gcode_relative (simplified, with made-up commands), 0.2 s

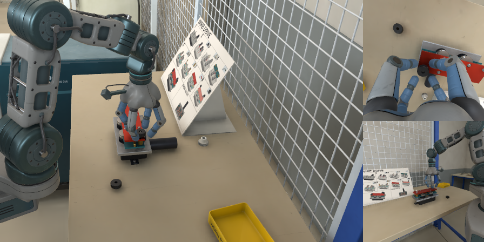R 469 -57 115, 0 0 -100, 78 62 0, 44, tips 0 -32 158, 32 0 157, 0 32 157, -31 0 157. Base. Camera 24 -908 773, 48 69 -54, 84 -54 6

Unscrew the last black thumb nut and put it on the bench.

G91 G1 X-0.1 Y-0.1 Z-2.5 A0.0 B0.0 C0.0 S44.5
